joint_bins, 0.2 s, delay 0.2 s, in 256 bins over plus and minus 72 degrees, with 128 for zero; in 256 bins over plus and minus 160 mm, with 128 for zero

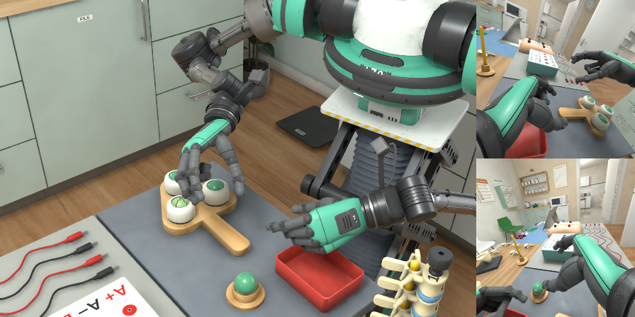R joints 32 53 -37 131 13 -50 98, 526 -84 174, 42 66 -62, 91 -32 28, 73, tips 15 3 124, 23 91 126, 6 91 125, -10 40 66, -21 39 60. L joints 8 21 -15 124 55 -52 36, 452 5 110, -3 -87 -49, -99 10 -10, 38, tips 15 -10 124, 15 -82 126, 6 -44 74, -10 -40 66, -21 -39 60. Torso joints 226. Base. Camera 1106 372 767, -66 -48 -58, -59 81 1

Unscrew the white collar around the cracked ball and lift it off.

134 131 124 127 137 123 115 194 128 128 128 128 128 128 128 128 128 128 128 128 128 128 128 139 123 118 119 120 121 129 100 128 128 128 128 128 128 128 128 128 128 128 128 128 128 128 128 128 128 128
